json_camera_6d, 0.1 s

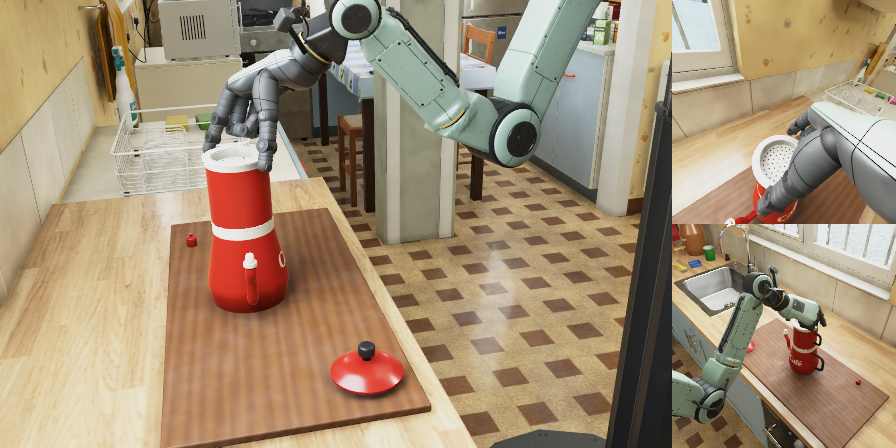R -144 -105 983, -29 96 4, -71 -25 66, 78, tips 20 -10 148, 20 123 149, 8 52 89, -13 48 79. Camera 538, -4 -92 -40
{"arm": {"position": [-0.144, -0.105, 0.983], "rotation": [-0.642, -0.159, -0.750, -0.711, -0.245, 0.660], "gripper": 0.078, "thumb": [0.020, -0.010, 0.148], "index": [0.020, 0.123, 0.149], "middle": [0.008, 0.052, 0.089], "ring": [-0.013, 0.048, 0.079]}}

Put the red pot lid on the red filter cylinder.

{"arm": {"position": [-0.141, -0.119, 0.972], "rotation": [-0.642, -0.159, -0.750, -0.710, -0.246, 0.660], "gripper": 0.074, "thumb": [0.020, -0.005, 0.149], "index": [0.020, 0.119, 0.150], "middle": [0.008, 0.052, 0.089], "ring": [-0.014, 0.048, 0.080]}}
